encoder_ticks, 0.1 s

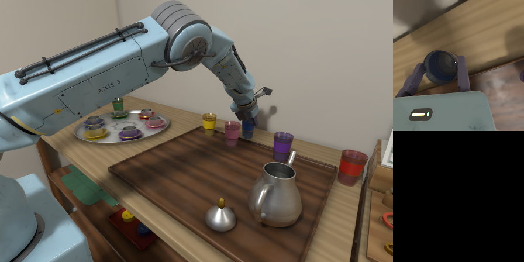R joints 25 62 34 66 -68 36 -150, 812 -130 71, 55 -12 -83, -20 -98 0, 68. Torso joints 485. Base. Camera 104 -438 346, 70 60 -39, 65 -76 0
2335,2756,2433,2797,1280,2462,340,68,485,0,0,2048

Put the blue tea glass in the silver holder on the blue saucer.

2335,2756,2433,2797,1280,2462,340,28,485,0,0,2048
